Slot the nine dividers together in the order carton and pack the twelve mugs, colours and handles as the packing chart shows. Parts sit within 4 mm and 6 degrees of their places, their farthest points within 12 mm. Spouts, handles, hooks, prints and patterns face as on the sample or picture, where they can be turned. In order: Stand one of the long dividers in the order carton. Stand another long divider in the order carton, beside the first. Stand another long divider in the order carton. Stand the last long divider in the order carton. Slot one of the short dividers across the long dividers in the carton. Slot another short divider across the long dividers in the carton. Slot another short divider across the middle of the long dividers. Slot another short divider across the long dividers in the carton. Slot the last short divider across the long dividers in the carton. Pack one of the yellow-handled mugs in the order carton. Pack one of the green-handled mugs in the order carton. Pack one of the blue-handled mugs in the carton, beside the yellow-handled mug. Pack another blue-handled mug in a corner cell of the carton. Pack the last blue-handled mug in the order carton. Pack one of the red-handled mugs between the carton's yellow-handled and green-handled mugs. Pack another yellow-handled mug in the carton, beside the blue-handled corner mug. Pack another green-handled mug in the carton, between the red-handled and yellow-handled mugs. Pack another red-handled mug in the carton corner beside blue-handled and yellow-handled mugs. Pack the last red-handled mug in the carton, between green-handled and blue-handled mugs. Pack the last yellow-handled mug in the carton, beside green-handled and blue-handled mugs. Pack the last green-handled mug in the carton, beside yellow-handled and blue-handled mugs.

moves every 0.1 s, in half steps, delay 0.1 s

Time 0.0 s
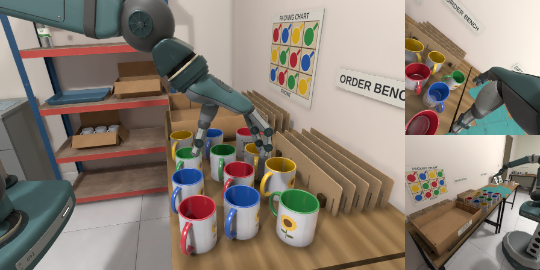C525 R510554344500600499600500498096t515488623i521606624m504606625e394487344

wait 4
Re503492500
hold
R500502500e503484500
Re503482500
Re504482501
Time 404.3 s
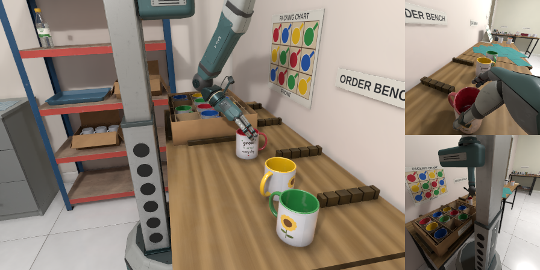C525 R537589448559580510517500401092t515493624i521600626m504600626e531472441

hold
hold
Rt500505500i500495500m501495500
Rt500512500i500489500m501489500
Rm500489500
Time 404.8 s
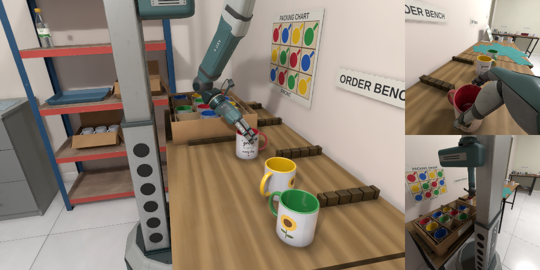C525 R537591448559580510517500401082t515498625i521594626m504596626e531474441

Rt500510500i500491500m500489500
R500500500t500505501i500499501m500499500
Rt501522501i500490501m500495500
Rt502538497i500480500m500490499
Rt502541495i500476498m500486498
Ri499475498m500485498
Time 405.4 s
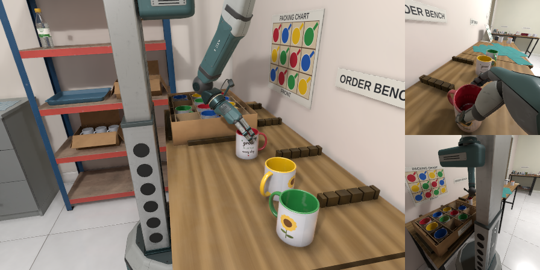C525 R537591448559580510517500401073t515504625i521591626m504593625e530474441

hold
hold
R500492500
R500480500
R500452500
R500424500
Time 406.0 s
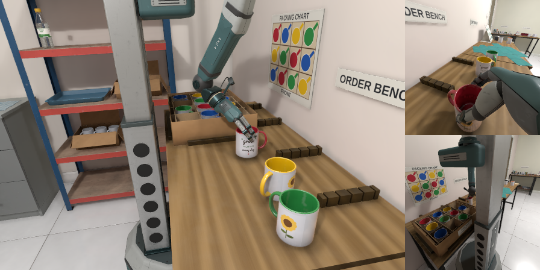C525 R537588448559580510517500401073t514503625i520591626m504593625e531473441

R500404500
R500398500
R502412501
R502432504500498500500
R506460509499494504500
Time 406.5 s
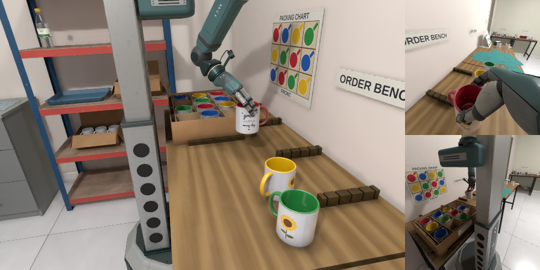C525 R536564448559580510517500401073t514503625i520591626m504593625e533451438

R511482516498488506500
R514494525497482510500
R518498533496476515500
R518496536495472516500
R517496537494470518500
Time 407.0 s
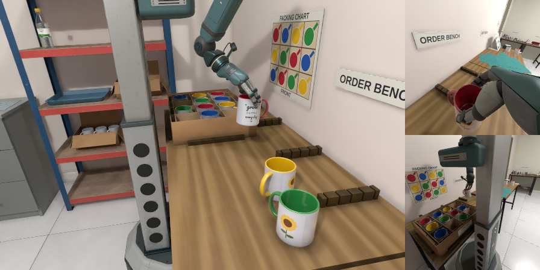C525 R539561454548586516533500405073t514503625i520591626m504593625e537442443

R517496537495470516500
R515498536495472516500
R515498536495472516500
R514496538495470516500
R511496538495470516500
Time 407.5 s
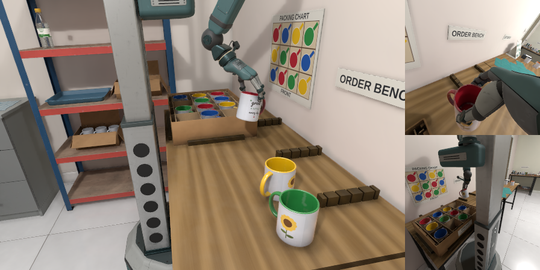C525 R543561465526594523560503420073t514503625i521591626m504593625e544433456

R511496538494470515500
R510496540494468515500
R509498539494468515500
R509498539494468515500
R509496539495468514500
